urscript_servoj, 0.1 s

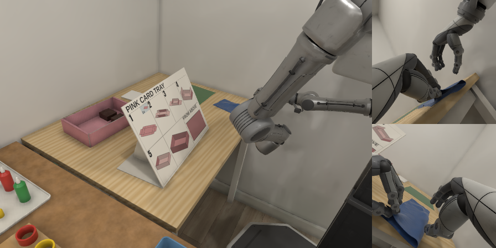R joints -24 19 -19 105 19 2 -10, 459 -253 66, 64 18 -74, 71 21 67, 49, tips 13 18 134, 25 83 135, 6 84 135, -11 84 131. L joints 25 8 -96 73 89 60 -53, 435 -175 26, 65 -57 -50, -38 32 -87, 0, tips 17 -41 135, 21 -55 136, 7 -53 136, -12 -52 131. Torso joints 940. Base. Camera -43 835 630, 57 -62 -54, -70 -71 7
servoj([-0.4141, 0.3269, -0.3386, 1.8281, 0.3401, 0.0422, -0.1692]) # right
rq_move(133) # right
set_thumb([0.013, 0.018, 0.134]) # right
set_index([0.025, 0.083, 0.135]) # right
set_middle([0.006, 0.084, 0.135]) # right
set_ring([-0.011, 0.084, 0.131]) # right
servoj([0.4430, 0.1313, -1.6770, 1.2679, 1.5545, 1.0499, -0.9276]) # left
rq_move(255) # left
set_thumb([0.017, -0.041, 0.135]) # left
set_index([0.021, -0.055, 0.136]) # left
set_middle([0.007, -0.053, 0.136]) # left
set_ring([-0.012, -0.052, 0.131]) # left
set_torso([0.940])
set_base([0.000, 0.000, 0.0000])

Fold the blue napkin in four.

servoj([-0.4487, 0.3563, -0.3882, 1.7456, 0.3648, 0.2982, -0.1864]) # right
set_ring([-0.011, 0.083, 0.131]) # right
set_thumb([0.020, -0.067, 0.125]) # left
set_index([0.021, -0.040, 0.130]) # left
set_middle([0.006, -0.044, 0.132]) # left
